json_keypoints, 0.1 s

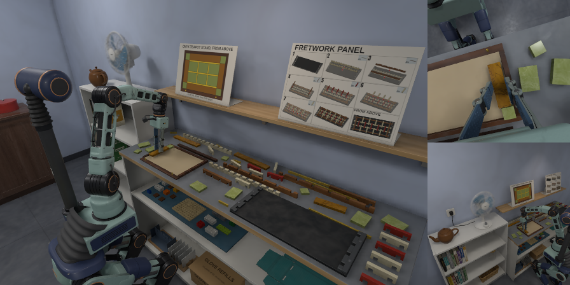R 431 169 37, -19 -1 -98, -1 100 -1, 33. Base. Camera -290 -993 694, 64 63 -43, 69 -72 -4
{"arm": {"points": [454.4, 170.1, 154.6, 431.6, 142.4, 37.0, 431.1, 195.5, 36.6]}, "base": [0.0, 0.0, 0.000]}

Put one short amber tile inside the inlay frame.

{"arm": {"points": [456.1, 173.6, 150.7, 433.9, 151.3, 33.0, 433.3, 193.2, 32.6]}, "base": [0.0, -0.1, 0.000]}
